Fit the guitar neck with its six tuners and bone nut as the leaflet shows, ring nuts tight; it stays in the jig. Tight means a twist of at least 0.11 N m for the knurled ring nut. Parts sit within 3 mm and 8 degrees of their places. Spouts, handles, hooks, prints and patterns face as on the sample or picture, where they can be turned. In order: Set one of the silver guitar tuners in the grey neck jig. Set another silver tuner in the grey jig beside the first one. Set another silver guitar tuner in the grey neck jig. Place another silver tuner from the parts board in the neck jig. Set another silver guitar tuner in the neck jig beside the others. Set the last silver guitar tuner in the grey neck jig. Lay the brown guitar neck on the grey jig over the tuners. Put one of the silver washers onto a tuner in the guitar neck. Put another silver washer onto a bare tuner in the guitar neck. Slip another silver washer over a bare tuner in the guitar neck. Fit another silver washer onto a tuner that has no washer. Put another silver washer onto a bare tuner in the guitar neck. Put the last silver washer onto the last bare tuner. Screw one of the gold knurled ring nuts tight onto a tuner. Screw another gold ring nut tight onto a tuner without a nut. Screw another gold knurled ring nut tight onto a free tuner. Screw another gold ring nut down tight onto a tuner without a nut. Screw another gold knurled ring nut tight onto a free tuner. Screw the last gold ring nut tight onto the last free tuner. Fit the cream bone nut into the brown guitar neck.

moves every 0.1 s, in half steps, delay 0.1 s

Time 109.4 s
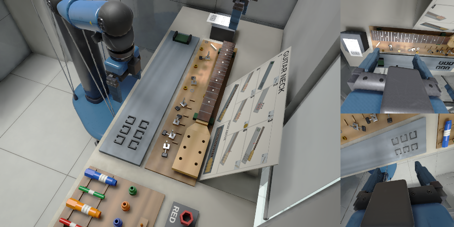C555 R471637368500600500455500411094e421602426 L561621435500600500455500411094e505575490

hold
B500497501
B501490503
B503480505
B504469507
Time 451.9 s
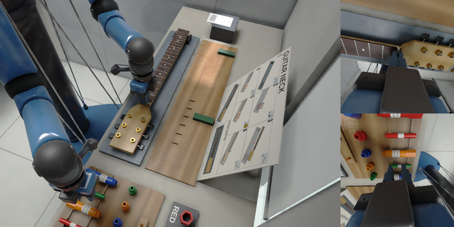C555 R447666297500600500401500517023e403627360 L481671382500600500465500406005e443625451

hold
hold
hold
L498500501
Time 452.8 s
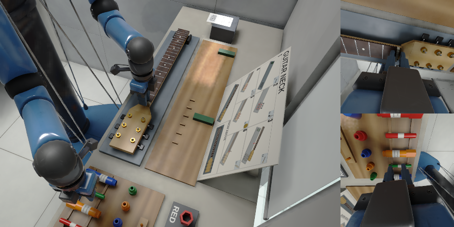C555 R447666297500600500401500517023e403627360 L481670382500600500466500406016e443625451

R500498500500500500540 L500476500500500500540
R500498500500500500540 L500478500500500500540
R500500500500500500540 L500488500500500500540
R500500500500500500540 L500496500500500500540
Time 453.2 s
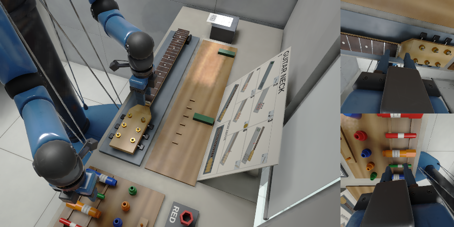C555 R447666297500600500401500517042e403627360 L481666382500600500466500406048e444625450

R500500500500500500538 L500500500500500500531
hold
hold
hold
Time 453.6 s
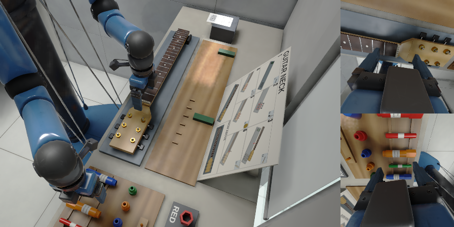C555 R447666297500600500401500517090e403627360 L481666382500600500466500406094e444625450

hold
R498496501 L500494500
R498484501e499484503 L500484500e500484500
R500468500e498466501 L500468500e498466501
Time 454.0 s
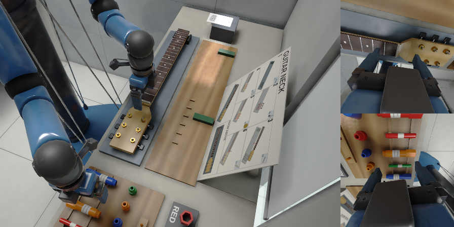C555 R447666297500600500401500517094e403627360 L481665382500600500466500406094e444624450

R500454500e500458500 L498456501e500458500
R501448502e502460499 L498448501e501460497
R500454500e500460500 L500452500e501460497
R500460500e500460500 L500460500e500460500
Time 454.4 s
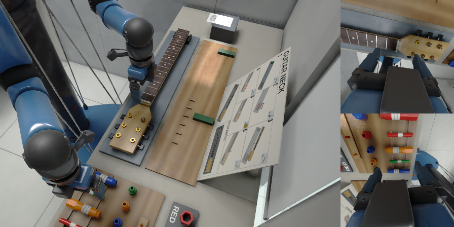C555 R447655297500600500401500517094e403619360 L481654382500600500466500406094e444616450

R500462500e498460501 L500464500e498460501
R500460500e500460500 L498460501e500460500
R500460500e498460501 L498462501e500460500
R500470500e497460504 L500472500e499460503
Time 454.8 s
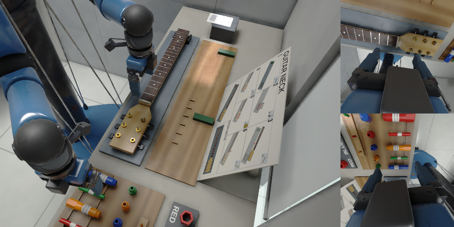C555 R447646297500600500401500517094e403610360 L481645382500600500466500406094e444607450

Re497476504 L500486500e499476503
R500498500
L500500500
hold
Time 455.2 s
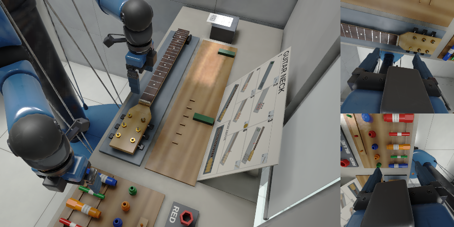C555 R447644297500600500401500517094e403605360 L481643382500600500466500406094e444602450

hold
hold
hold
hold
hold
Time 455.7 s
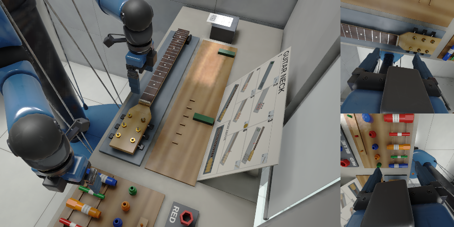C555 R447644297500600500401500517094e403605360 L481643382500600500466500406094e444602450

hold
hold
hold
hold
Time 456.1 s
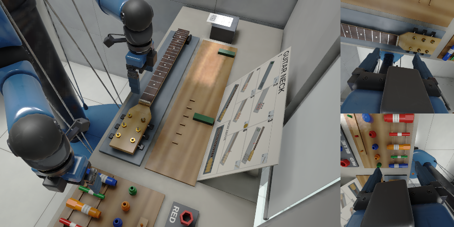C555 R447644297500600500401500517094e403605360 L481643382500600500466500406094e444602450

hold
hold
hold
hold
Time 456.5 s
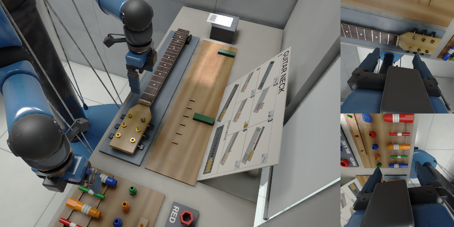C555 R447644297500600500401500517094e403605360 L481643382500600500466500406094e444602450

done
